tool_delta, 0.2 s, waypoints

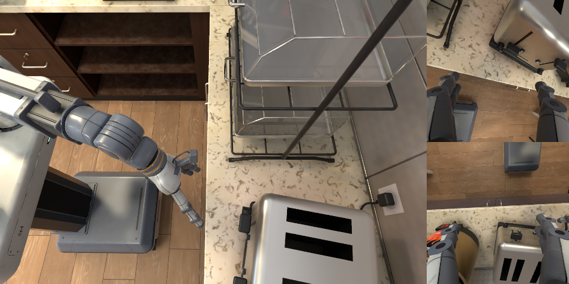R -85 454 -162, 0 100 0, 1 0 100, 126, tips 0 -75 146, 12 74 147, -12 74 147. L -51 587 114, 48 84 -24, 15 -35 -92, 126, tips 0 75 146, 12 -74 147, -12 -74 147. Camera 782, -1 92 40, 100 1 0

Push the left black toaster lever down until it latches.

done
